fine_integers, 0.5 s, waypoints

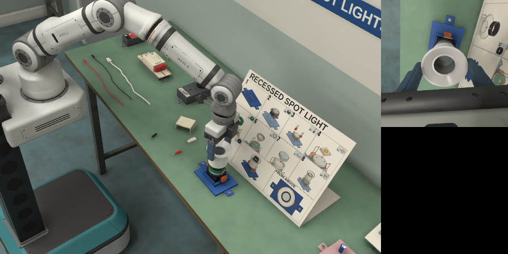R 345 -608 136, -1 0 -100, 97 23 0, 77. Camera -342 -1278 1086, 48 56 -67, 78 -62 4
34548,-60846,13644,-19493,-24556,8,7657

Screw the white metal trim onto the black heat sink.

34551,-60847,10528,-19497,-24557,9,7175
